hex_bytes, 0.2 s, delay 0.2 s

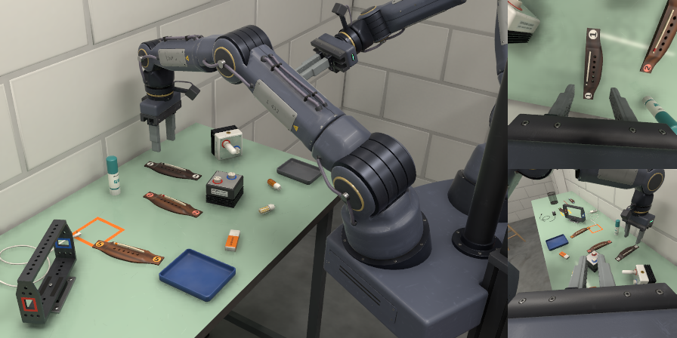R 123 515 1297, -79 39 -48, -52 0 85, 16. L -208 703 1306, 1 100 0, -42 0 -91, 56. Base. Camera 788, 1 51 86, 100 -2 0

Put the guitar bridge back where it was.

800800800800800800DB58068037B08008008007EA800800800
